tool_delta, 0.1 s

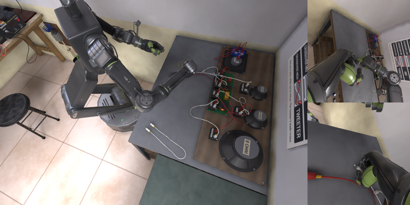R 126 812 631, 21 98 7, -28 -1 96, 1, tips 17 35 105, 19 57 106, 7 45 63, -10 43 56, -22 42 50. L -12 674 691, 66 11 -74, -60 -51 -62, 4, tips 17 -33 107, 18 -61 108, 7 -43 74, -10 -40 66, -21 -40 59. Base. Camera 807, -8 88 46, 100 9 0

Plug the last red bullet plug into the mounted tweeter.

R500498499501500500508t501493502i500506501m500500502r500500501l500500500 L500500501500500500499t500501500i500500500m500500499l500500500 B500500500
